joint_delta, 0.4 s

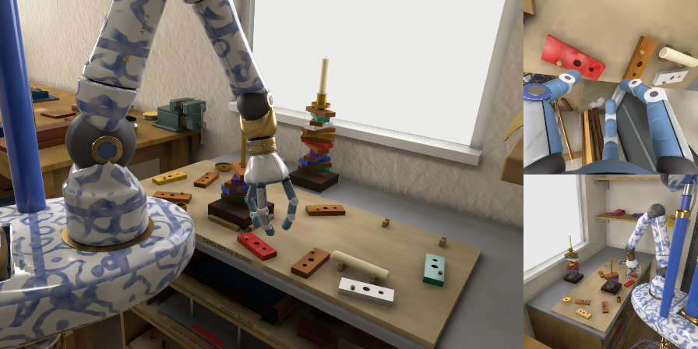R joints 1 13 1 139 -38 30 112, 371 -74 98, 6 -30 -95, 18 -94 30, 53, tips 0 -56 147, 21 12 150, -21 12 150. Torso joints 576. Base. Camera -49 -721 499, 48 80 -36, 87 -49 5

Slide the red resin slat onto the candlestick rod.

R498506497501494494506481t500500500i487493497m513493497 B500500500
